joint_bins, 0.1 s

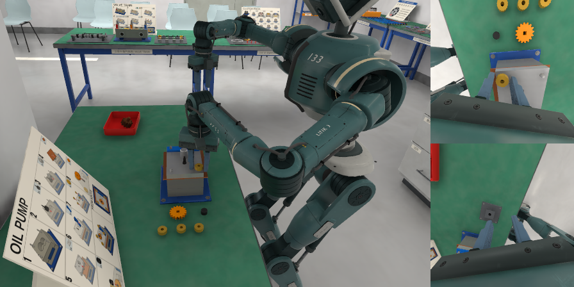R joints 100 65 -92 117 -83 95 -67, 396 -279 223, 0 0 -100, -87 -49 0, 40. L joints 68 31 -73 101 72 -98 138, 448 111 112, 0 0 -100, 95 -31 0, 34. Torso joints 384. Base. Camera 526 830 638, -15 -84 -52, -99 14 4

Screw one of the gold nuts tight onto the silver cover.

128 128 128 128 128 128 128 93 128 128 128 128 128 128 128 78 128 128 128 128
